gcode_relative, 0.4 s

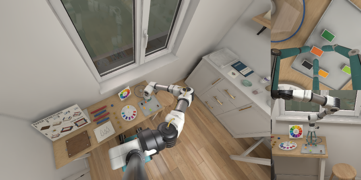R 445 -304 789, 0 0 -100, -98 -21 0, 34, tips 0 -23 200, 21 12 200, -20 12 200. Base. Camera 37 -32 1995, 44 -15 -89, -33 -94 0

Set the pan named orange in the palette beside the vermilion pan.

G91 G1 X0.2 Y0.9 Z-5.6
